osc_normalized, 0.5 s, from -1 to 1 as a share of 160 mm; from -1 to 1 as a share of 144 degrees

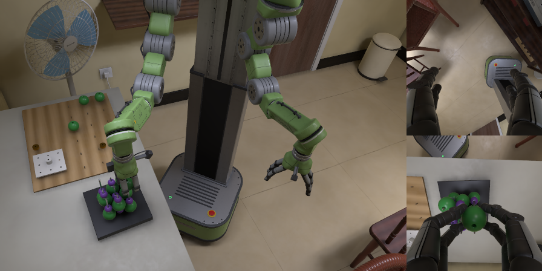R 589 -84 1002, 0 0 -100, 66 75 0, 22, tips 19 -19 146, 18 19 146, -18 19 145, -18 -19 145. L 334 412 987, 0 0 -100, 0 -100 0, 126, tips 18 74 147, 18 -74 147, -18 -74 147, -18 74 147. Base. Camera 1144 317 1993, -65 -19 -74, -37 93 8

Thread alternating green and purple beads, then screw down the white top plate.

[-0.001, 0.002, -0.113, 0.000, 0.000, 0.000, 0.88, 0.000, 0.000, 0.000, 0.006, -0.002, -0.001, 0.006, 0.005, 0.000, 0.006, 0.001, 0.005, 0.000, 0.000, 0.000, 0.000, 0.000, 0.000, -1.00, 0.000, 0.000, 0.000, 0.000, 0.000, 0.000, 0.000, 0.000, 0.000, 0.000, 0.000, 0.000, 0.000, 0.000, 0.000]
